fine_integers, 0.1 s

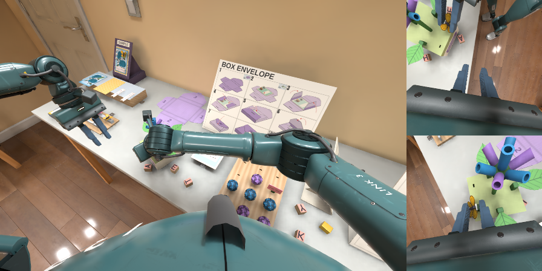R 455 219 105, 45 44 -78, 70 -71 0, 21. L 429 346 177, -17 -29 -94, -87 49 0, 24. Base. Head 5 48. Camera 108 7 571, 67 6 -74, 9 -100 0
45494,21888,10470,-25418,-10418,-8983,2100,42885,34645,17661,14340,-24442,2443,2423,0,0,0,875,8299

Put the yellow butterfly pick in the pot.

45501,21886,9355,-25410,-10414,-8977,1863,42882,34650,17659,14339,-24442,2445,2423,1,2,0,878,8300
